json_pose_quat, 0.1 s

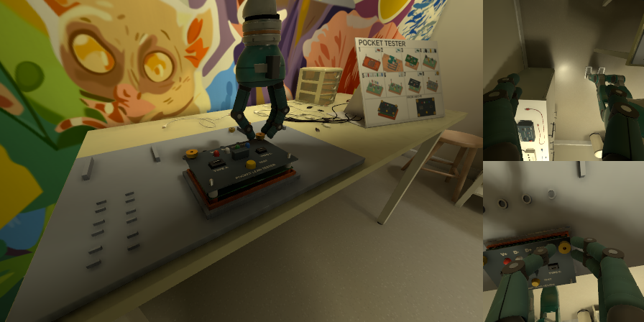R 443 -253 78, 0 -4 -100, -12 -99 4, 22, tips 0 -20 146, 12 19 146, -12 19 146. L 338 506 386, 0 0 -100, 0 -100 0, 126, tips 0 75 145, 12 -74 147, -12 -74 147. Base. Head -31 31. Camera 175 -47 206, 73 -44 -51, -52 -86 0
{"right": {"position": [0.443, -0.253, 0.078], "rotation": [0.021, 0.998, -0.060, 0.001], "gripper": 0.022, "thumb": [0.000, -0.020, 0.146], "index": [0.012, 0.019, 0.146], "middle": [-0.012, 0.019, 0.146]}, "left": {"position": [0.338, 0.506, 0.386], "rotation": [0.000, -1.000, 0.000, 0.000], "gripper": 0.126, "thumb": [0.000, 0.075, 0.145], "index": [0.012, -0.074, 0.147], "middle": [-0.012, -0.074, 0.147]}, "base": [0.000, 0.000, 0.000], "head": [-0.544, 0.540]}

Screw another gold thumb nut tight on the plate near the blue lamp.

{"right": {"position": [0.442, -0.253, 0.078], "rotation": [0.020, 0.981, 0.192, 0.006], "thumb": [0.000, -0.019, 0.145]}, "head": [-0.542, 0.540]}
